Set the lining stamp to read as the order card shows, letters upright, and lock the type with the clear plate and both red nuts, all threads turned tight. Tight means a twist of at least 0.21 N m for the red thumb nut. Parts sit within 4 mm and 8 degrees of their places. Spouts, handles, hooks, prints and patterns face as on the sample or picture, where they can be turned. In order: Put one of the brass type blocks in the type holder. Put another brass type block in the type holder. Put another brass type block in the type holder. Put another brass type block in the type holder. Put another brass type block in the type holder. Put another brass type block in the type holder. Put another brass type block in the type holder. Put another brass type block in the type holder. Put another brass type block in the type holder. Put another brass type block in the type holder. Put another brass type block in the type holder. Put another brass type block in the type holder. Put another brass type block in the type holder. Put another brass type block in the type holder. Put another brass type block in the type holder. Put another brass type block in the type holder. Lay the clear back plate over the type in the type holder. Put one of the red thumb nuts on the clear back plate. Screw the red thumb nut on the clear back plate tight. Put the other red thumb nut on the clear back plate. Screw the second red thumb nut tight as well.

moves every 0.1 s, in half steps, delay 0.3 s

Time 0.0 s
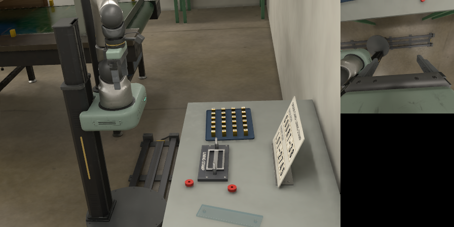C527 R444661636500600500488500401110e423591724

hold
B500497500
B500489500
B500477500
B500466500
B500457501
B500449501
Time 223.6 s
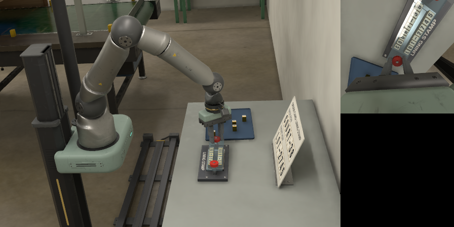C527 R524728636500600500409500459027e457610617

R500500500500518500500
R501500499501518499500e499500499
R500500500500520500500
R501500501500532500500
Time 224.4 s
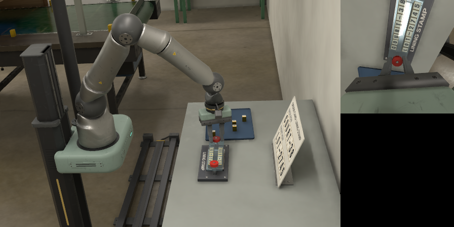C527 R524728636500600500401500487029e458609620

R501500501501522499500
R503500500501516499500
R503500500500514500500
R503500500500514500500
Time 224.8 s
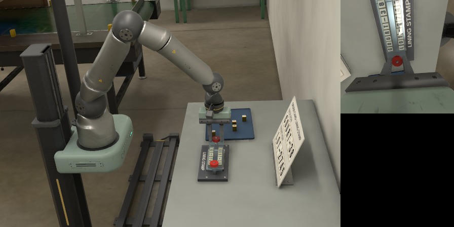C527 R523728636500600499402500519028e458608623

R503500500499514499500
R503500500499512499500
hold
hold
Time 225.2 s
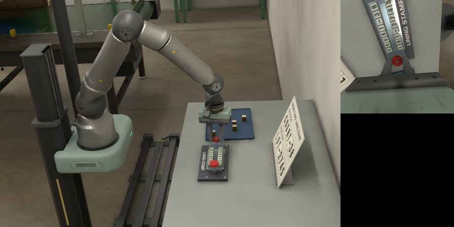C527 R523728636500600500405500530027e458608624

R503500500501522499500
R503500500501542499500
R503500500500550500500
R503500500499548499500
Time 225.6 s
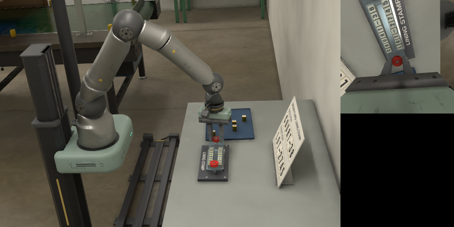C527 R523728636500600499406500534027e458608625

R501498499499530499500
hold
R501498499
hold
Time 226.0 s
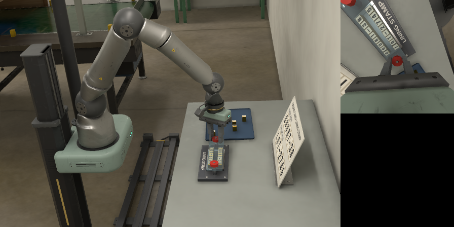C527 R524728636500600500422500563029e458607628

R501498499500502500516
hold
hold
hold
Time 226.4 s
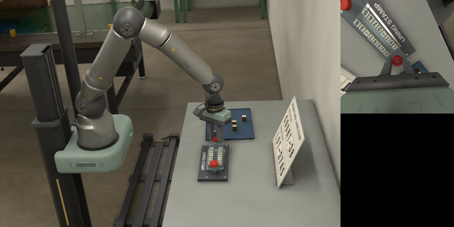C527 R524728636500600500425500566029e459607629

R500498500
R500486500
R500470500500498500500
R496446501500488500500
R492428500500476500500e453474503
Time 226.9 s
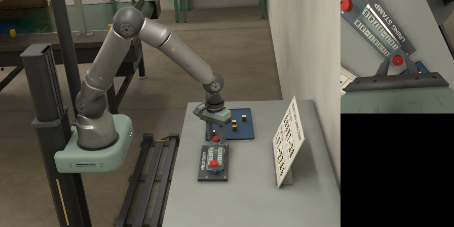C527 R524728636500600500425500566045e458607629

R483420502500470500500
R474424502501468501500
R472438505501472501500
R477456502500482500500
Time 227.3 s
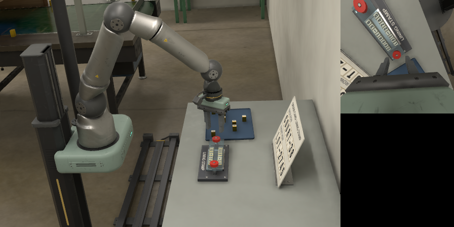C527 R522714636500600500418501557045e451602630

R486474502500490500500
R491486503
hold
R499500499
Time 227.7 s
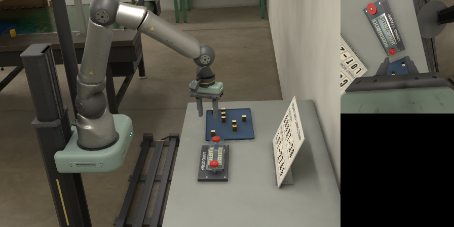C527 R517701637501600500409501541045e440597635

hold
R500500500
hold
hold
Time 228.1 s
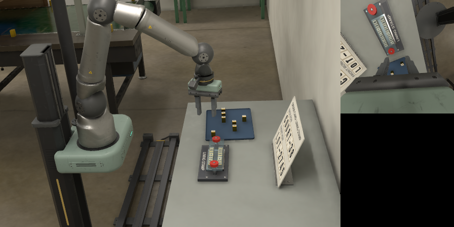C527 R516700637500600500408500540045e438596636

hold
hold
hold
hold
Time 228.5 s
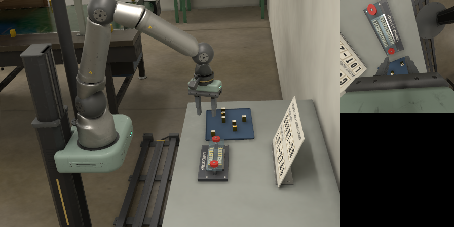C527 R516700637500600500408500540045e438596636

hold
hold
hold
hold
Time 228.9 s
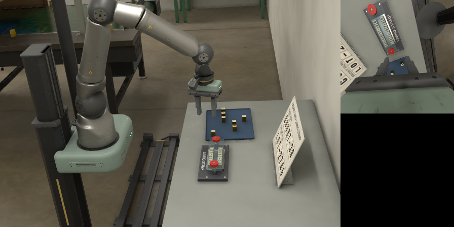C527 R516700637500600500408500540045e438596636

done
